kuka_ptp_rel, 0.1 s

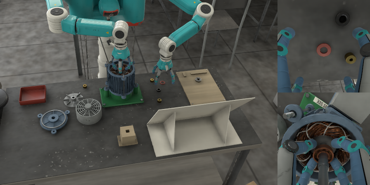R joints 86 17 -74 76 86 -88 -2, 460 17 194, 0 1 -100, 23 97 1, 38, tips 0 -25 123, 26 0 124, 0 26 123, -26 0 124. L joints 50 58 -70 110 -113 76 13, 391 267 44, 0 0 -100, 64 -77 0, 121, tips 0 67 124, 68 0 124, 0 -67 124, -67 0 124. Torso joints 469. Base. Camera 1606 -150 1118, -71 16 -69, 19 98 4

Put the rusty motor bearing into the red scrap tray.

R: PTP_REL {A1 0.02, A2 -0.01, A3 0.00, A4 0.04, A5 -0.01, A6 -0.01, A7 0.06}
R: GRIP(29.3)
R: SET_thumb({thumb_x 0.0, thumb_y 2.0, thumb_z 0.0})
R: SET_index({index_x -2.8, index_y 0.0, index_z 0.6})
R: SET_middle({middle_x 0.0, middle_y -2.3, middle_z 0.1})
R: SET_ring({ring_x 2.7, ring_y 0.0, ring_z 0.1})
L: PTP_REL {A1 -0.03, A2 0.05, A3 0.01, A4 0.06, A5 -0.02, A6 -0.02, A7 0.01}
L: GRIP(102.4)
L: SET_thumb({thumb_x 0.0, thumb_y -2.1, thumb_z 0.5})
L: SET_index({index_x -3.6, index_y 0.0, index_z 0.6})
L: SET_middle({middle_x 0.0, middle_y 3.9, middle_z 0.5})
L: SET_ring({ring_x 3.1, ring_y 0.0, ring_z 0.6})
